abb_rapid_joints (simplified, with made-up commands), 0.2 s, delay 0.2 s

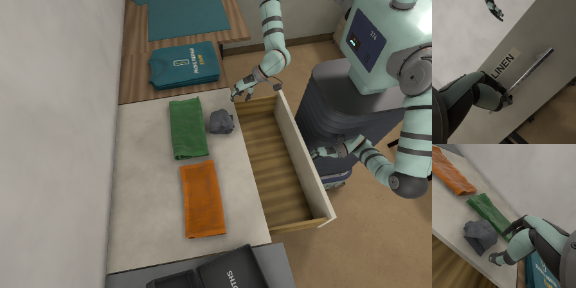R joints 108 29 -103 99 72 -81 134, 536 26 952, 17 0 -99, 99 0 17, 29, tips 12 10 105, 13 68 105, 6 36 62. L joints 21 54 -102 115 -30 -110 157, 255 225 712, 57 0 -82, -82 0 -57, 0, tips 13 -36 104, 18 -42 105, 5 -38 53. Torso joints 249. Base. Camera 691 626 1648, -4 -51 -86, -99 16 -5
T_ROB_R: MoveAbsJ [108.3,28.7,-103.2,99.0,72.1,-80.8,133.7], v10, fine, tool0;
T_ROB_R: g_MoveTo 29.1;
T_ROB_R: Set_thumb [12.5,10.5,104.7];
T_ROB_R: Set_index [12.8,68.3,105.1];
T_ROB_R: Set_middle [5.6,36.1,62.2];
T_ROB_L: MoveAbsJ [20.5,54.5,-101.6,115.3,-30.0,-109.6,157.3], v10, fine, tool0;
T_ROB_L: g_MoveTo 0.0;
T_ROB_L: Set_thumb [13.4,-35.8,103.6];
T_ROB_L: Set_index [18.0,-42.4,105.2];
T_ROB_L: Set_middle [5.5,-37.8,52.5];
Set_torso [249.2];
Set_base [0.0,0.0,0.0];

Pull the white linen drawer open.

T_ROB_R: MoveAbsJ [108.2,28.7,-103.2,98.8,72.0,-80.7,133.6], v10, fine, tool0;
T_ROB_R: g_MoveTo 29.3;
T_ROB_R: Set_thumb [12.6,10.2,104.7];
T_ROB_R: Set_index [12.8,68.5,105.1];
T_ROB_R: Set_middle [5.6,36.1,62.3];
T_ROB_L: MoveAbsJ [12.5,54.5,-100.9,115.7,-36.3,-111.7,157.2], v200, fine, tool0;
T_ROB_L: Set_thumb [15.3,-48.3,98.6];
T_ROB_L: Set_index [16.3,-29.7,99.3];
